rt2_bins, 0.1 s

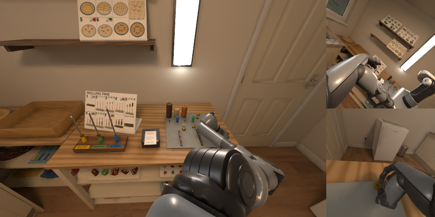R 9 -766 27, 6 -33 -94, -100 0 -6, 6, tips 16 29 108, 25 59 109, 6 44 64, -13 41 57. L 169 293 633, -27 -93 -24, -96 28 -1, 96, tips 17 13 122, 29 -106 123, 6 -107 125, -18 -107 121. Base. Head -62 34. Camera 91 -79 663, 39 -73 -56, -88 -47 0

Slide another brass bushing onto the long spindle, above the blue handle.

0 141 135 136 130 127 135 255 128 124 130 129 131 130 128 128 128 128 128 128 128 128 128 128 128 128 0 128 128 128 128 128 128 128 128 128 128 128 128 128 128 128 128 128
